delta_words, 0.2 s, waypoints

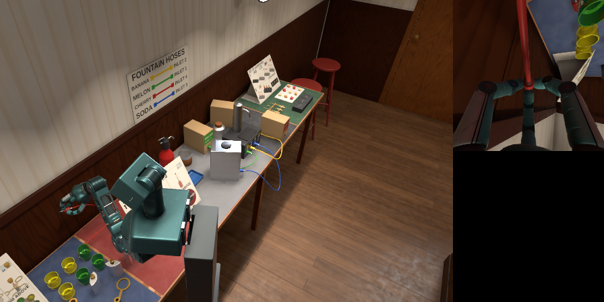R -690 1176 964, -70 66 -27, 16 -22 -96, 14, tips 0 -16 149, 15 8 149, -11 6 149. Base. Camera 2286, 3 64 77, 100 -4 0

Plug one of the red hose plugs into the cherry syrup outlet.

R right 2 up 49 away 5 tipnear 1 cw 8 tipleft 5 close 14t501519489i478480482m516490489 B500500500
